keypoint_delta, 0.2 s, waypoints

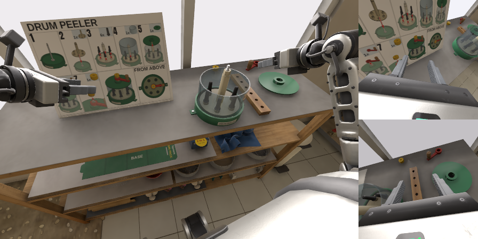R 321 270 489, -16 61 78, 98 0 20, 72. L -266 259 345, 38 57 72, 89 0 -46, 52. Base. Head -23 49. Camera 415, 0 76 65, 100 0 0

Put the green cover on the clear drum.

R536521516512499510514499498 L500500500 B500500500
